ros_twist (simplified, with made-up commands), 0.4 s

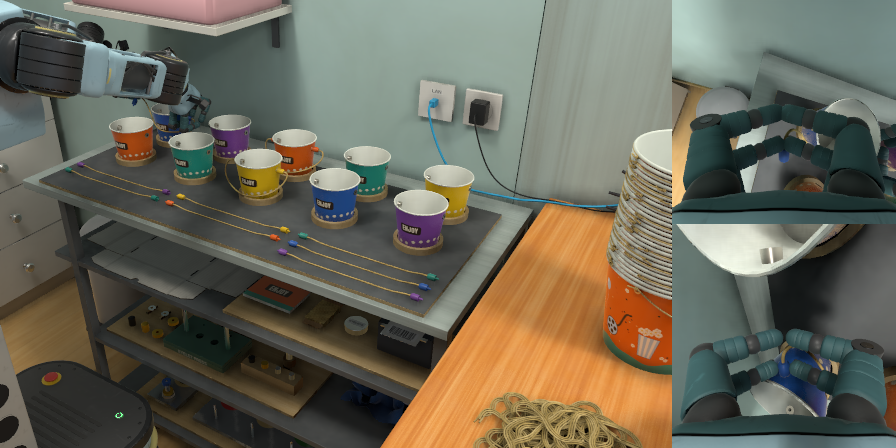R 656 22 71, 50 9 -86, -87 8 -49, 2, tips 19 -8 109, 19 10 109, -19 13 109, -19 -13 109. L 644 203 122, 60 -4 -80, 22 -95 22, 0, tips 19 4 110, 19 -7 111, -19 -6 109, -19 7 110. Base. Camera -577 -1138 707, 75 44 -50, 51 -86 1

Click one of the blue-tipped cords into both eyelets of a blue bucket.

right_twist: {linear: {x: 0.001, y: 0.000, z: 0.000}, angular: {x: 0.00, y: 0.00, z: 0.00}}
right_gripper: {position: 0.000}
right_thumb: {thumb_x: 0.000, thumb_y: 0.004, thumb_z: -0.002}
right_index: {index_x: 0.000, index_y: -0.005, index_z: -0.003}
right_middle: {middle_x: 0.000, middle_y: -0.007, middle_z: -0.003}
right_ring: {ring_x: 0.000, ring_y: 0.007, ring_z: -0.003}
left_twist: {linear: {x: -0.029, y: -0.001, z: -0.028}, angular: {x: -0.77, y: 0.09, z: 1.21}}
left_gripper: {position: 0.000}
left_thumb: {thumb_x: 0.000, thumb_y: 0.000, thumb_z: 0.000}
left_index: {index_x: 0.000, index_y: 0.000, index_z: 0.000}
left_middle: {middle_x: 0.000, middle_y: 0.000, middle_z: 0.000}
left_ring: {ring_x: 0.000, ring_y: 0.000, ring_z: 0.000}
cmd_vel: {linear: {x: 0.000, y: 0.000}, angular: {z: 0.000}}
